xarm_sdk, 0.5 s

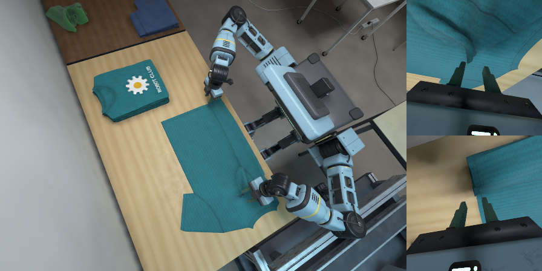R 470 -292 64, 9 0 -100, -1 100 0, 35. L 550 252 70, 38 0 -92, -1 100 0, 40. Base. Camera 852 132 1005, -25 -24 -94, -88 45 12
right.set_servo_cartesian([469.8, -292.1, 64.5, -180.0, 5.1, -179.5])
right.set_gripper_position(270)
left.set_servo_cartesian([549.8, 251.9, 69.6, -179.8, 22.6, -179.3])
left.set_gripper_position(307)
base.move(0.0, 0.0, 0.0)

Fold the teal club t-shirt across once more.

right.set_servo_cartesian([497.8, -287.6, 107.5, -180.1, 2.6, -179.4])
left.set_servo_cartesian([573.4, 249.4, 113.3, -180.2, 18.3, -179.5])
